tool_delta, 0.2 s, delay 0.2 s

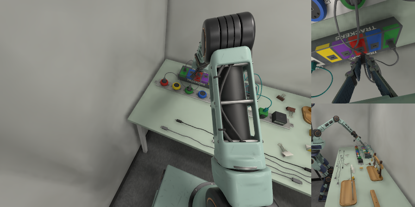R 289 615 708, 24 77 59, -92 -2 40, 15. Base. Camera 725, 0 82 58, 100 0 0

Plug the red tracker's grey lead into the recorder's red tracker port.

R504498503501501499485 B500500500
